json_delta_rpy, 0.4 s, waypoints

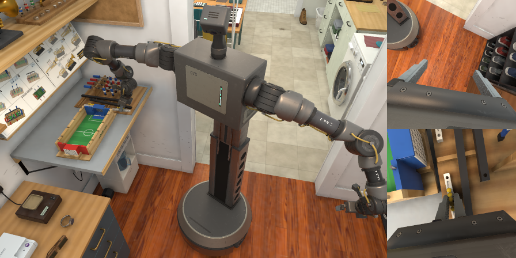R 159 -642 974, 20 -37 -91, -88 -48 0, 13. L -67 710 902, -41 -17 -90, -54 84 9, 110. Base. Camera 893 562 2074, -55 -46 -70, -63 78 -2

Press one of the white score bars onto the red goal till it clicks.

{"right": {"position": {"x": 2.6, "y": 0.0, "z": 36.1}, "grip": 0.00}, "left": {"position": {"x": -0.2, "y": 0.0, "z": -0.1}}}
